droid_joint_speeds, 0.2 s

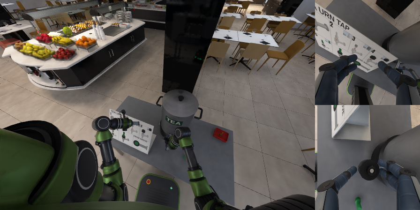R joints -25 -5 106 27 -111 31, 411 3 168, 34 30 -89, 94 -14 32, 49, tips 0 -34 145, 12 32 147, -12 32 147. L joints 30 -15 140 57 -104 95, 408 262 340, 43 -6 -90, 26 -95 19, 47, tips 0 33 145, 12 -32 147, -12 -32 147. Torso joints 771. Base. Camera 106 17 991, 61 14 -78, 22 -98 0

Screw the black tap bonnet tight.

[0.00, 0.01, -0.01, 0.00, 0.00, 0.00, 0.65, 0.000, 0.017, 0.000, 0.000, -0.026, 0.000, 0.000, -0.023, 0.000, 0.00, 0.01, -0.01, 0.00, 0.00, 0.00, 0.62, 0.000, 0.000, 0.000, 0.000, 0.000, 0.000, 0.000, 0.000, 0.000, 0.000, 0.000, 0.000, 0.00]
